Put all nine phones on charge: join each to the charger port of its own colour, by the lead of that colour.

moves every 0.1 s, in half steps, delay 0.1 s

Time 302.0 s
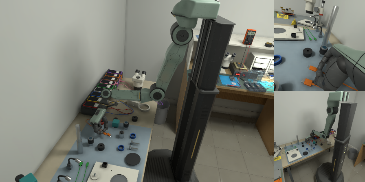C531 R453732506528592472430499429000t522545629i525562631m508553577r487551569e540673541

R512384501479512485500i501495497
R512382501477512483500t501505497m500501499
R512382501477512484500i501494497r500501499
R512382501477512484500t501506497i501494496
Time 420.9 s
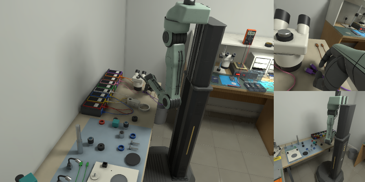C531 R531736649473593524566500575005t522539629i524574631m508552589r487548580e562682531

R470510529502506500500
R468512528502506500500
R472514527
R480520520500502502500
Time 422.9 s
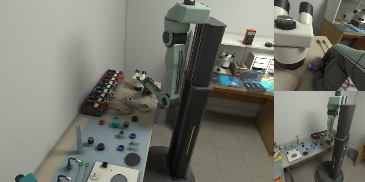C531 R530744651473593526569500572007t523537629i524576630m508552589r487548580e562682533

R502504500500506500500
hold
R502504500500502500500t499500500
hold
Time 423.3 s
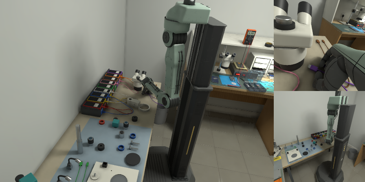C531 R530744651474593527572500570008t523537629i524576630m508552589r487548580e562682534

hold
hold
hold
Ri500500501
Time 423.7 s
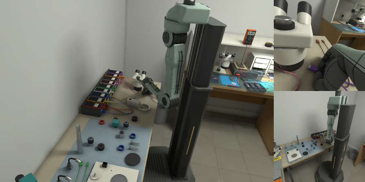C531 R530744651474593527572500570008t523537628i524576630m508552589r487548580e562682534

Rt499501500i500498500
Rt500504500i501495500
Ri501495500
Ri501495500
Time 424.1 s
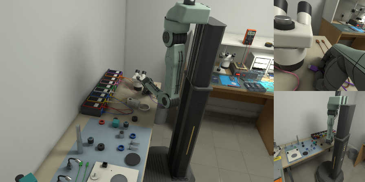C531 R530744651474593527572500570003t523539628i524572631m508552589r487548580e562682534

Ri500495500
R500504500t499502500i500495500
Rt499503500i500495500
Rt499500500i500499499
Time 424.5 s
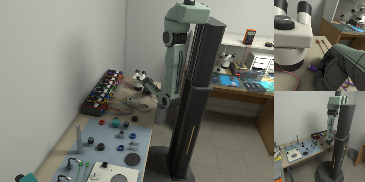C531 R530744651474593527572500570001t523540629i524568631m508552589r487548580e562682534

Rt500503498i501497497m500500498r500500498
Rt500505497i501495496m500500496r500500496
hold
Rt500506498i501494497m500500496r500500496
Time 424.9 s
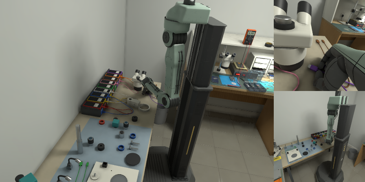C531 R530744651474593527572500570001t523540628i524568631m508552586r487548576e562682534

Rm500500496r500500497
Rm500500496r500500497
Rm500500496r500501497
Rt500504499i501495498m500500498r500500498
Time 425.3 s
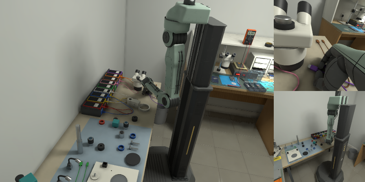C531 R530744651474593527572500570001t523540628i524568631m508552581r487549572e562682534

Rt500501499i500498499m500500501r500500501
Rt500499500i500501500m500500503
Rm500500502
hold
hold
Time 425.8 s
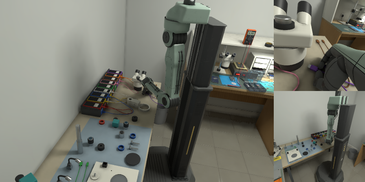C531 R530744651474593527572500570001t523540628i525568630m508552582r487549573e562682534

R500500498
R501498496
R503500496
R502504498t500501500
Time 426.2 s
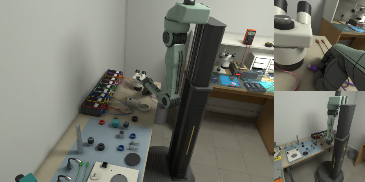C531 R530744650474593527572500570002t523540628i525569631m508552582r487549573e562682533

hold
hold
Rt499503501i500497500m500500507r500500507
Rt499505501i500496500
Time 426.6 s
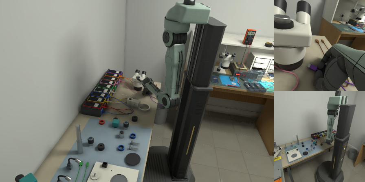C531 R531744650474593527572500570000t523541628i525568630m508552584r487549575e562682533

Ri500495500r500500505
Rt499504500i500496500
Rt499504500
Ri500499500
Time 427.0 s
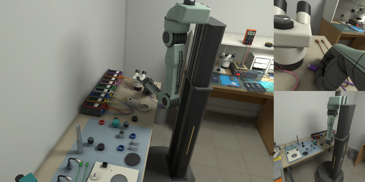C531 R531744650474593527572500570000t523545628i525564631m508552589r487549580e562682533

Rt500500499i501498499
Rt500502499i501496498m500500498r500500498
Rt500503499i501495498m500500496r500500496
hold
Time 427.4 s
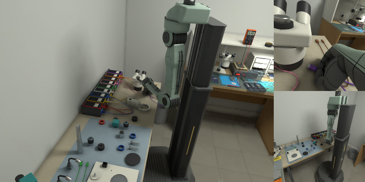C531 R531744650474593527572500570000t523545628i525563631m508552587r487549578e562682533

Rt500504499i501495498m500500496r500500496
Rt500505498i501495497m500500496r500500497
Rt500506498i501494497m500500496r500500497
R500494500m500500496r500501497
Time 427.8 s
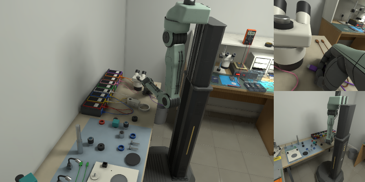C531 R531744650474593527572500570000t523545628i526563631m508552582r487549574e562682533

R502478498
R506458499m500500496r500501497
R513444498t500504498i500496497m500501497r500501497
R517436495t500503499i500496498m500501499r500501498
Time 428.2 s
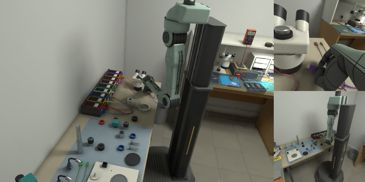C531 R532736650474593527572500570000t522545629i525563631m508553577r487550570e563682532

R519434496t500503498m500501502r500500501
R519434496t501504498i501496497m500500502r500500501
R519434496t501505498i501495497m499500500
R519434498m500500498r500501498
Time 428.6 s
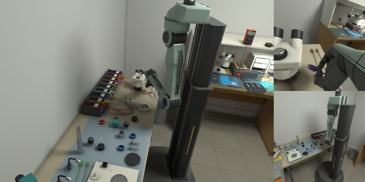C531 R537721649474593527572500570000t522545629i525563631m508553579r487550570e562681529

R519434498t500506497i501494496
R519434496t501507497m500501498
R519434496
R513434497500494502500r500500499
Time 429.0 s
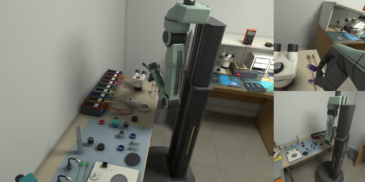C531 R541706648474593527572500570000t522545629i525563631m508554576r487551568e561682530

R507436497501488506500
R499436496502484513500t500506497
R493436494503478517500t501504498i501496497
R489438496502472519500t501503499i501496498m500499502r500500502
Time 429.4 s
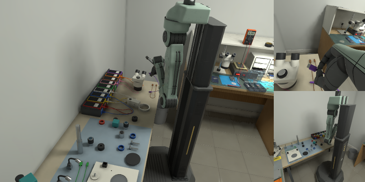C531 R540692647463590524562505578000t522545629i525563631m508554576r487551567e557682532

R487438495502470521500m500499503r500499503
R485438495502470523500m500499503
R484438497502470523500t500504498
R484438497502470523500t500505497i501495497m500500499
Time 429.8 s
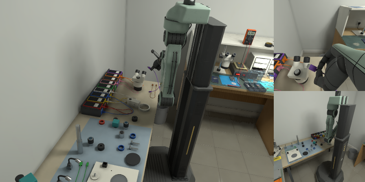C531 R536678645444582515541511590000t522545629i525562631m508553579r487550570e554683540

R482438496500470522500t500506497i501494496r500501498
R482438496500470522500m500501498
R484440499502470523500t501507497i501493496m500501498
R484440499502470523500r500501499
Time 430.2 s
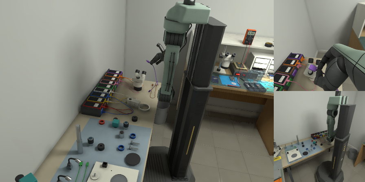C531 R532663644430571502518515597000t522545629i525562631m508554577r487551568e556683555

R482438496502470523500
R482438496502470523500m500500499
R482440498500470522500
R482440500500470522500
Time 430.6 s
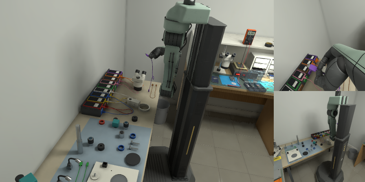C531 R527649642421559485492514599000t522545629i525562631m508554576r487552568e561681569

R482438500502470523500
R482438498502470523500
R480438498502470523500
R480438498502472523500
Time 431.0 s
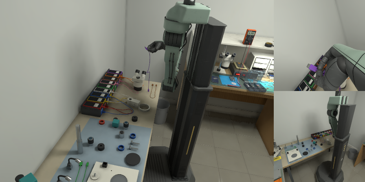C531 R523635641417546467468510594000t522545629i525562631m508554576r487552568e566678582

R480436498502472521500
R482432498500476518500
R484430497501480515500
R488430498502484513500
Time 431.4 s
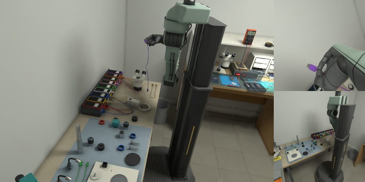C531 R519620640420536452450503586000t522545629i525562631m508554576r487552568e568672594

R492432498500488510500
R494432499499492506500
R496432499
R498438500
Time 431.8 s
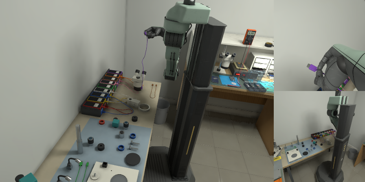C531 R518604639422532447444501583000t522545629i525562631m508554576r487552568e570665606

R500450500500500502500
R500468498
Rt501506497i501494496
R500498500t501504498i501496497m500500501
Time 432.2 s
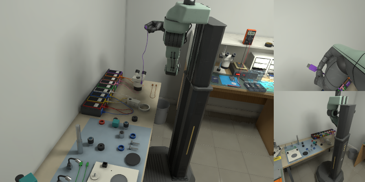C531 R518597639421532447444500583000t522545629i525562631m508554576r487552568e572661611

Rm500499502r500499501
Rm500499503r500498502
Ri501496498m500499503r500498503
Rm500500503
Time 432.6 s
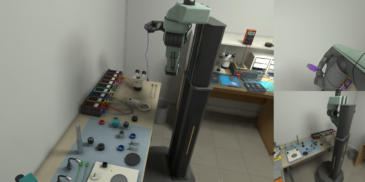C531 R518597639421531447444500583000t522545629i525563631m508553579r487550570e572661611

hold
hold
hold
hold
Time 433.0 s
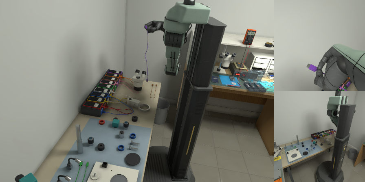C531 R518597639421531447444500583000t522545629i525563631m508553580r487550571e572661611

hold
hold
hold
hold
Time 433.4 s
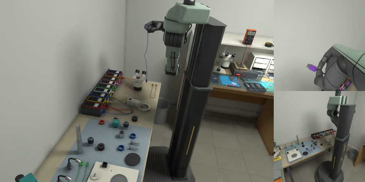C531 R518597639421531447444500583000t522545629i525563631m508553580r487550571e572661611

hold
hold
hold
hold
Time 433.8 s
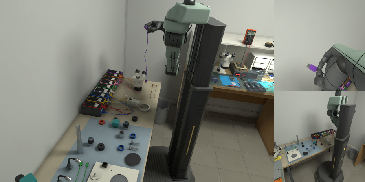C531 R518597639421531447444500583000t522545629i525563631m508553580r487550571e572661611

hold
hold
hold
hold
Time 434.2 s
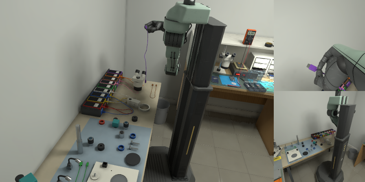C531 R518597639421531447444500583000t522545629i525563631m508553580r487550571e572661611

hold
hold
hold
hold
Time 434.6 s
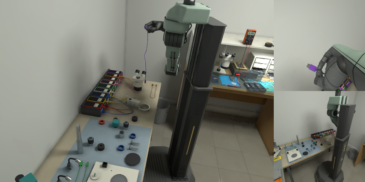C531 R518597639421531447444500583000t522545629i525563631m508553580r487550571e572661611

hold
hold
hold
hold
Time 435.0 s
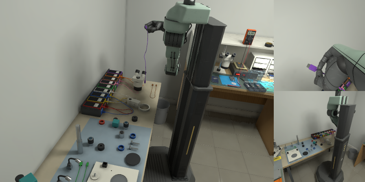C531 R518597639421531447444500583000t522545629i525563631m508553580r487550571e572661611

hold
hold
hold
hold
